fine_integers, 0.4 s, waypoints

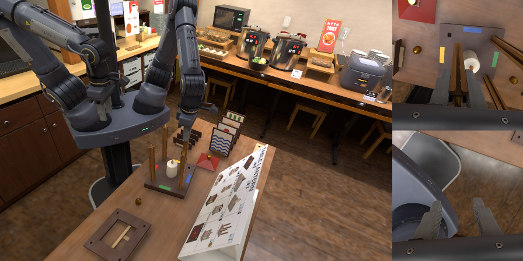R 242 -121 312, 0 1 -100, 76 -66 0, 42. L 421 124 235, 0 0 -100, 60 -80 0, 18. Base. Camera 928 -292 772, -59 53 -61, 60 79 11
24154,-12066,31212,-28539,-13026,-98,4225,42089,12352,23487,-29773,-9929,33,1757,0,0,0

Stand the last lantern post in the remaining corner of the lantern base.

24152,-12061,31213,-28546,-13030,-106,4225,42125,15119,22279,-29772,-9928,31,0,5,-7,-2
